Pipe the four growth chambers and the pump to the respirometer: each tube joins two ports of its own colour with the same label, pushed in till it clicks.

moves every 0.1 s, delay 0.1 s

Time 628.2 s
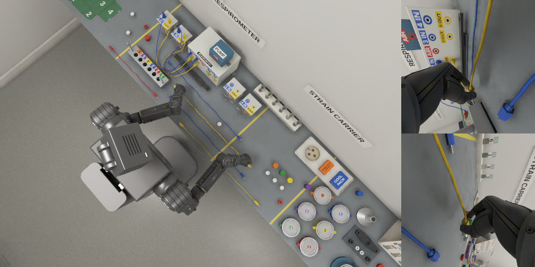C582 R570840252549570449574497567003t513528604i513551606m505537554r492534548l482534544e483801202 L462845370452567557423499437004t513473605i513450606m506462553r492465548l482466544e394803307

R501444512517499500500t500509497i501491497r500501500 L502468495499513502500t501488497i502510497e487498498
R500459510514499500500t500510497i501490497m500500499r499501499l500501499 L502476497500511502500t501488496i502512496m500500499e490498500
R500476506509499500500t501511496i502489496 L501486498500507501500t500487496i502513495r499499499l500500499
Rt500508498i501493498 Lt500491497i501510497
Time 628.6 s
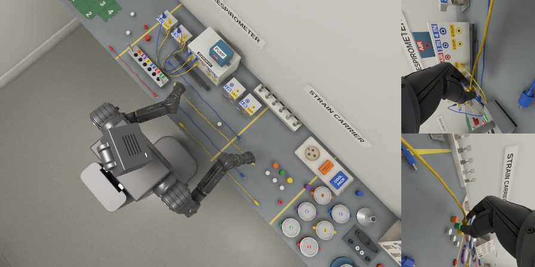C582 R570822256549578462574486566003t512529604i513551605m505538554r492536548l482534543e485800200 L463834369459567562415497448003t513472605i513450606m506462554r492464548l482465544e390802307

Rt500505499i501495499m500500501l500500501 Lt500494498i501507498m500500501r499500500l501500500
Rr500499501 L499499499t500493498r500501501l501500501
Rm500499502r500499502l501499502 Lm500500502r500501502
R499499499 Ll500500501
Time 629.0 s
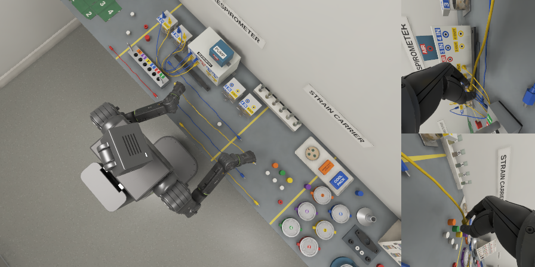C582 R570819257550580466573483566003t512528604i513552606m505538554r491536548l481535544e485800200 L463832368461567564413496451004t513472605i513450606m506462554r491464548l482465544e389802307

R499497500 L499499500
R500490504502500501500 L501495502500501500500
R503480510505500501500 L504490505500504501500
R508471524511500503500 L510483510499509503500
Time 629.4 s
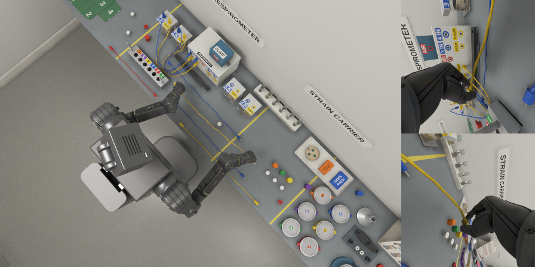C582 R570818258550580466573483566003t512528604i513552606m505537555r491535550l482534545e485800200 L463832369461567564413496451004t513472605i513450606m506462555r491465549l482466545e389802307

R513465538517500505500 L516479516498514505500
R516464550521500506500 L522477520498518506500
R516466556524500507500 L526478521497520506500
R516468558524500508500e528497545 L528479520497521506500t500491497i501509497
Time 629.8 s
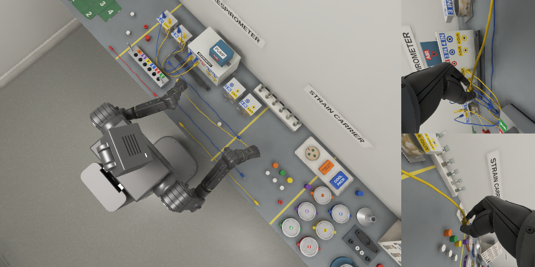C582 R574809268546586478574477563003t512528604i513552606m505537555r491535550l482534545e491801208 L468826373466566567408492462004t513472605i513450606m506462555r491465549l482466545e390801314

R514470559525500509500t501507498i501494498m500500501e533493538 L530480517497522506500t501490497i502510497
R512471559524500509500t501508498i501492498m500501500e533490537 L533481514497523506500t501488496i502511496m500500499r500500499l500500499
R510472560524501510500t501510497i501491497m500501499r500501499l500500499e534487533 L536483511497523506500t501488496i502512496m500500498r500499498
R507472560524502512500t501511496i501490497m500501498r500501498e534484532 L539485507497524505500t501486496i502513496
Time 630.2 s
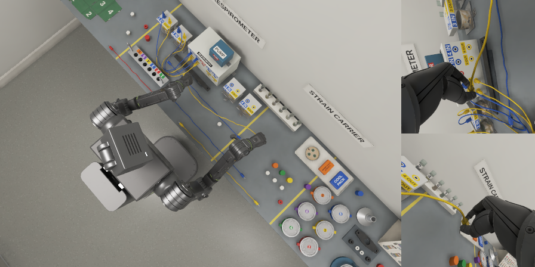C582 R578800287538593501577468556003t512528604i513551606m505537555r491535550l482534545e501800221 L478821379477566571403484484003t513472604i513450606m506462555r491465549l482466544e394798326

R505473560523502513500t501511496i501489496l500501498e532482531 L541489503497525505500i502514495l500499499
R502476558522503514500t501512496i502489496e529482530 L541493498497525504500m500500499r500500499
R500480555521503515500m500500499r500500499e527481527 L540498494497525504500t501487496
R498486551521504516500e522483524 L536504490498525503500
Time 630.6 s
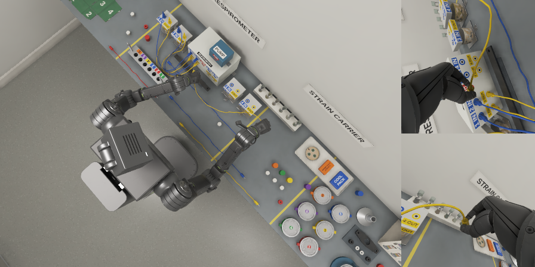C582 R580792306525594523582467546002t513529604i513551605m505538554r491536548l482535543e511795232 L491817381492568573403478510003t513472605i513450606m506462554r491464547l481465543e401794336

R497491546520504517500e517484521 L532510487499526503500
R497499540519504518500e515486515 L526517485500525502500
R496507534518504519500e513489510 L520524484501525501500
R497516528517505520500e506494508 L513531483501524500500
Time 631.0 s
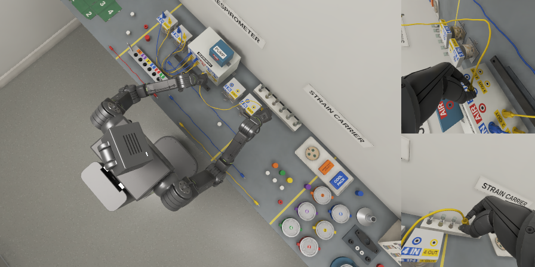C582 R579789322510590542590473536002t513529604i513551605m505538553r491536547l482535543e517789239 L502819378509569572410474536003t513472605i513450606m506462553r491464547l481465543e406790341

R498525522517505520500e502497505 L507537483502524499500
R498535518516505520500e499500502 L504542485503523499500
R498545514516505520500e496503500 L503545488503523499500
R499555510513505517500e498503496 L506541495503519499500
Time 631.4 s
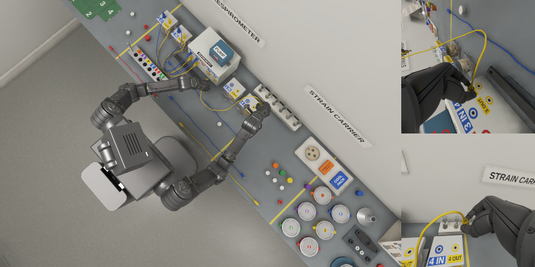C582 R578795331494582557595488528002t513529604i513551605m505538553r491536547l482535543e518788240 L507830373527567569422473557003t513472605i513450606m506462553r491464547l481465543e405789343

R500559507511504514500e497503496 L509534502502516498500
R500552503507503509500e498502498 L511523507502510498500
R499540500 L510512509
R499524499 L507505506
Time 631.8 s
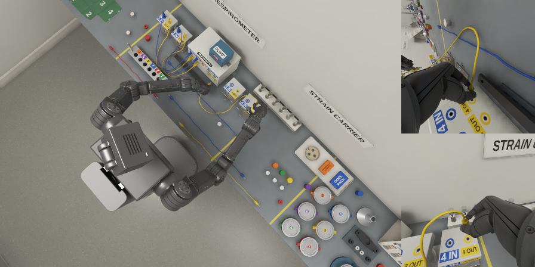C582 R578812335484572567597501523002t513529604i513551605m505538553r491536547l482535543e517789239 L510842372541565564434472570003t513472605i513450606m506462553r491464547l481465543e408787345

Rt501510497i501491498 Lt500490497i501510497
Rt501507498i500495499 Lt500494498i501507498m500500501r500500501
R499500499t501505498i500496499m500500501r500500501l500500501 Lt500493497l501501501
Ri501495498m500499502l501499502 L499499500m500501502r500501502l501501502
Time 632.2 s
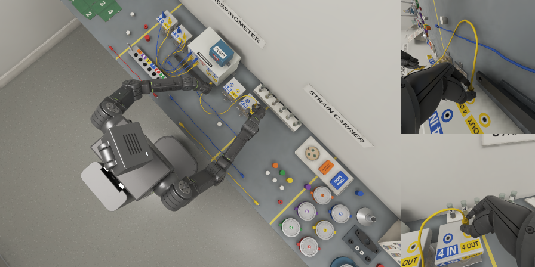C582 R578818335483571568598502522003t513529604i513552606m505538553r491536547l482535543e517790239 L512843374542564564435472571004t513472605i513450606m506462554r491464548l481465543e410787346

Rm500499503r500499502 Lt500492498
hold
hold
R499503498505500499500 L502499501499501501500
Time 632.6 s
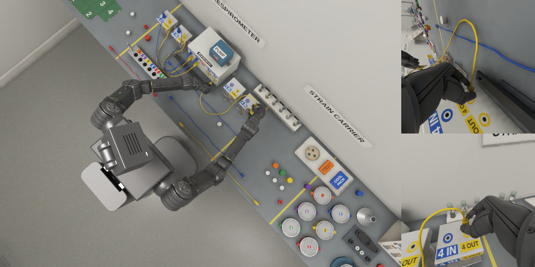C582 R578818335483571568598502522002t513529604i513552605m506537555r491535549l482534545e517790239 L512843374542564564435472571003t513472604i513450606m506463555r491465549l482466545e410786346

R499508497509500497500 L504500503499502502500
R499510496509500497500 L506499504
R499510497 L506500504499502501500
R499507498 L505499504
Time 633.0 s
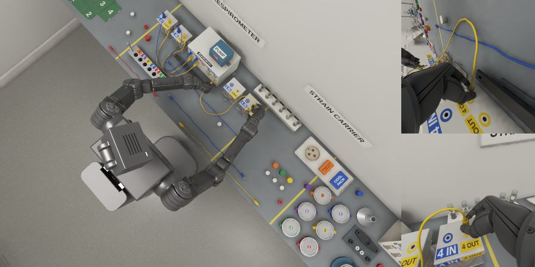C582 R578820335484567573598499522002t513529604i513552605m506537556r491535549l482534545e515791238 L513843375542565563436472572003t513472605i513450606m506463555r491465549l482466545e412785347

R499505499 L504499503
R499503499501500500500 L502499502500500500500
hold
hold
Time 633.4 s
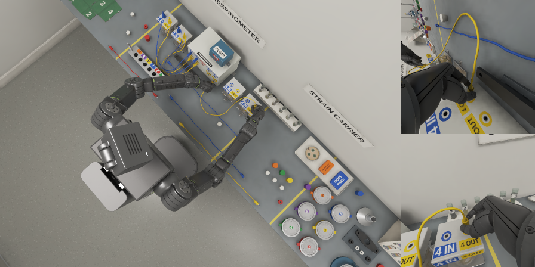C582 R578822335485565574598497522002t513529604i513552605m506537556r491535549l482534545e515791237 L514843376543566562437472573003t513472605i513450606m506463555r491465549l482466545e414785348

Lt500491497
Lt500489496i502509497
R499500500 Lt500488496i502511497m500499499r500499499l500500499
L500499500i502513496r500499498
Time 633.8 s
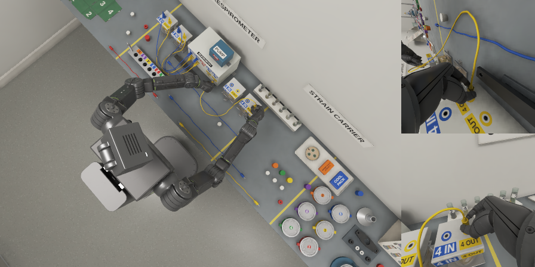C582 R578822334485565575598497522002t513529604i513552605m506537556r491535549l482534545e515791237 L514843376543566562437472573002t513471604i513449606m506463555r491465549l482466545e414784348

Lt500488496i502514495m500499498
Lt500487496i502515495l500499499
Rt499506499l500500501 Lt500486495
R500501499t500510497i501490497 L501499501499501501500t501478490i504523490
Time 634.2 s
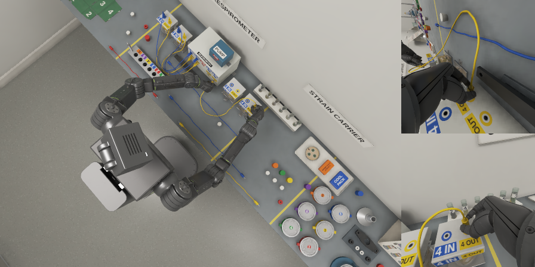C582 R578822335485565575598497522002t513529604i513552605m506537556r491535549l482534545e515791237 L514843376543566562437472573003t513471604i513450606m506462553r491464548l481465544e415784348

R500504499t500513495i502487496m500501499r500501499l500501499 L503498503499502502500t503471485i506530484
R500506499m500501498r500501498 L504498505498502502500
R500508499t500514495i502485495 L506498506t502472486i506531484
R499509499500497500500t500517493i502482493m500500498l500500499 L506499507497501499500
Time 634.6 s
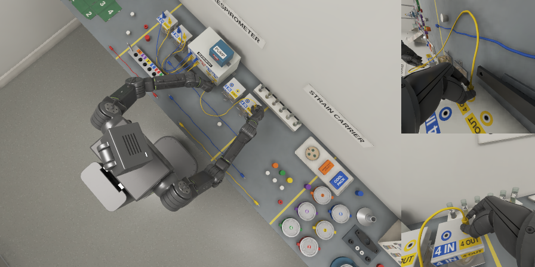C582 R578822334485565575598497522001t513530603i514552605m506537555r491536549l482535544e515791237 L515843376543567561439472574001t514469604i513450606m506462553r491464547l481465543e416784349

R500510499500493501500t501520492i503479492r500500499l500500499 L507499508495500496500
R501509500500488501500t501522490i504477490 L505500507492500492500
R502509499499483501500t502525488i505474488 L504499507488500488500
R503507498499485500500t501526487i504472486 L504498507489500489500
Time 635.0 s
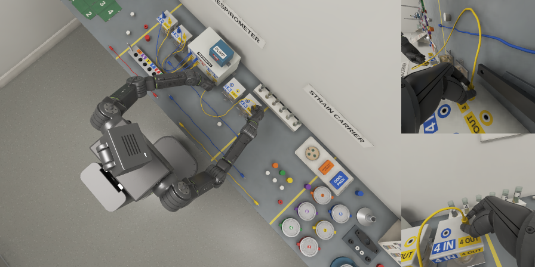C582 R577824335481564574596497528001t514531603i514551605m506537553r492536547l481535543e518789236 L516843378545569557439477576001t515469604i514450606m506462553r491464547l481465543e418783349

L504499506493499492500
R502504499 L502499504
R500501500t501523489i504475488 L500500501t499476489i505529486
R500499500t500511496i501488496 L499500500t499489496i502514495
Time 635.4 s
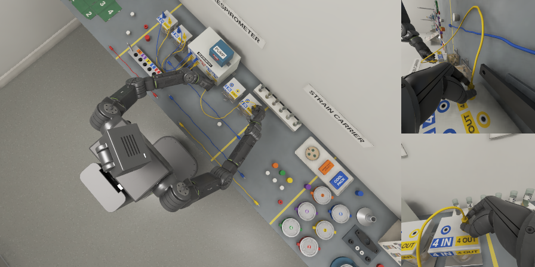C582 R578824334472564571592497539001t514531603i514551605m506537553r492536547l481535543e525785235 L516843378551570550437490577001t516469604i514449606m506462553r491464547l481465543e417784348

R500498500t500499500i501500500 L498500499500500499500t501500500i501500500
Ri501501500 L498500499t500501500i500499500
R499498499t500499500i500502500 Lt500501500i499499500
Rt500499500i500502500 Lt500502500i500499500
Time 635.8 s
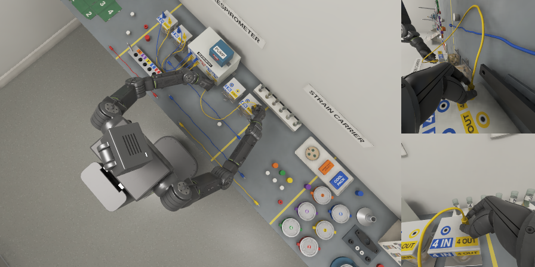C582 R578824334471565570592498540003t515529604i514553606m506537553r492536547l481535543e525785235 L516843378552569551437491577004t516471604i514447607m506462553r491464547l481465543e416784348

Rt500497500i500504500 Lt500503499i500497499
Ri500503500 Lt498508500i499494499m500501504r500500501l500501503
Rt500497500m500500502r500499501l500500501 Lt498506501i499496499m500500505r500502505
Rt499497500i499501500m500499505r500499504l500499503 Lt498503501m499500505r500501504l500501503
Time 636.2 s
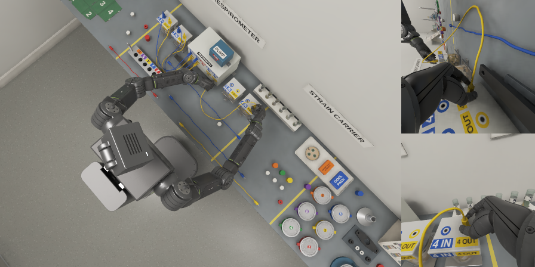C582 R578824334471565570592498540008t514526604i514556606m506537553r492536547l481535543e525785234 L516843378552569550437491577009t515475604i514444606m506462554r492464548l481465544e415784348

R499496500498500500500i499500500m500500505r500499503 L497499497499499499500i500501499m499500505
R500492501495500499500t499498501m500500505r500499506l501498503 L495499493498497497500t499499500i500501500m500501503r500500502l501502503
R500488501492501499500m500500505l501499503 L493499491497495496500m500501503l501501503
R501486501490502498500m500499503 L492499489497494495500r500500502
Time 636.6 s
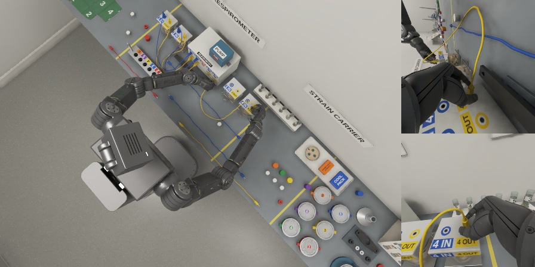C582 R578823335471566569592498540011t514523604i513557606m506537558r492534551l482533546e525785235 L515843377552569550436492576013t513478605i513443605m505463560r492465552l481467547e414784348

R501488501492502498500t499500500m500500502r500500502 L493499491497495496500r500500502
Rl500500502 Ll500500501
R500496500
Rt500502500i500498500 L499499498t500499500i500502500r500501501
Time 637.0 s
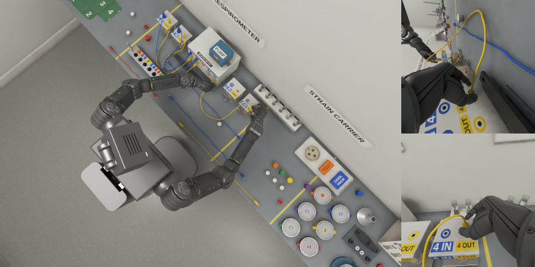C582 R579820335474572564592500538011t513522605i513557606m506537562r492534555l482533549e526784236 L513843375552568551432497573012t513478604i513443606m505464562r492466555l482467550e410786347

Rt500505500i500494500 Lt500495500i500506500
Rt500505500 Li500506500
Rt500505500i500494500 Lt499495500i500507500
Rt500505500i501494500 Lt500496500i501507500
